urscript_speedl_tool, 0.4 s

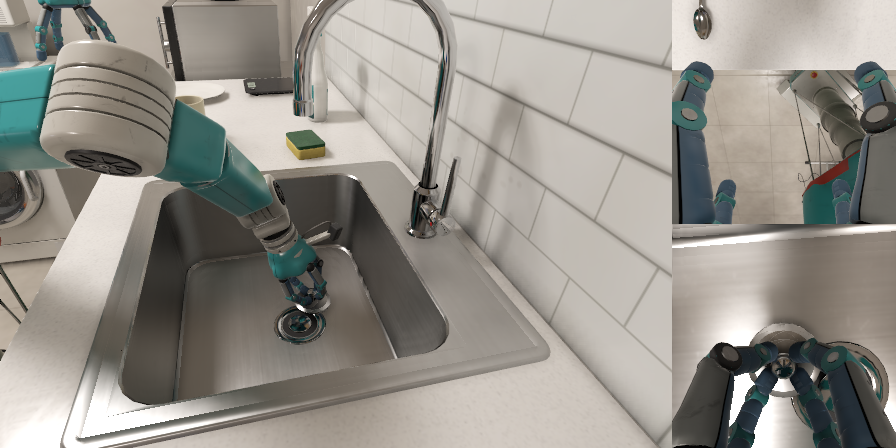R -35 514 556, 37 93 6, -53 27 -80, 18, tips 0 -16 124, 15 0 124, 0 16 124, -16 0 124. L -510 161 870, 0 100 0, 85 0 -52, 126, tips 0 73 123, 73 0 123, 0 -73 123, -73 0 123. Camera 540, 1 55 84, 100 -2 0

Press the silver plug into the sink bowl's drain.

speedl(in_tool([0.020, 0.018, -0.038, 0.00, 0.00, 0.00]), a=5) # right
rq_move(250) # right
set_thumb([0.000, 0.000, 0.000]) # right
set_index([0.000, 0.000, 0.000]) # right
set_middle([0.000, 0.003, 0.000]) # right
set_ring([0.000, 0.000, 0.000]) # right
speedl(in_tool([0.000, 0.000, 0.000, 0.00, 0.00, 0.00]), a=5) # left
rq_move(0) # left
set_thumb([0.000, 0.000, 0.000]) # left
set_index([0.000, 0.000, 0.000]) # left
set_middle([0.000, 0.000, 0.000]) # left
set_ring([0.000, 0.000, 0.000]) # left
